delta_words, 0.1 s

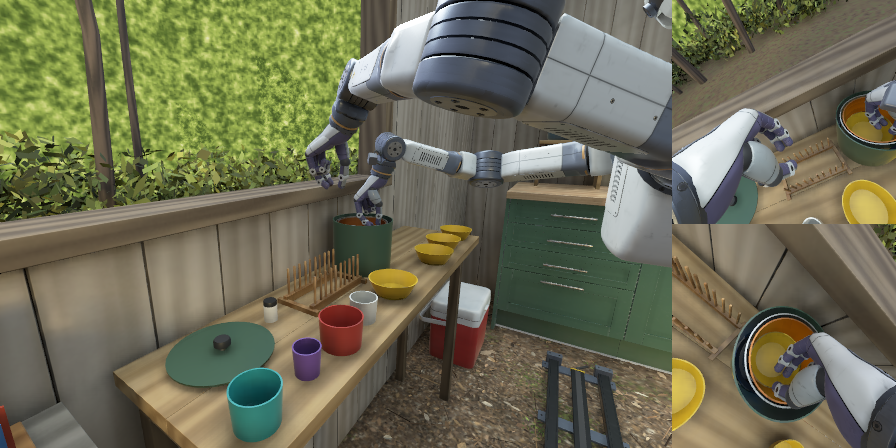R 110 216 915, 27 95 -16, -83 31 47, 13, tips 15 33 124, 24 60 125, 6 61 126, -10 40 66, -22 40 59. L -4 77 721, 15 97 21, 83 0 -56, 20, tips 15 -29 124, 24 -64 125, 6 -64 125, -10 -40 66, -21 -39 60. Base. Camera 362, 0 24 97, 100 0 0

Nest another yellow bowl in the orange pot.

R right 1 up 27 away 2 tipaway 4 tipleft 6 open 5t500496500i500504500m501503499r500500500l501499501 L right 0t500500500i500500500m500500500r500500500l499500500
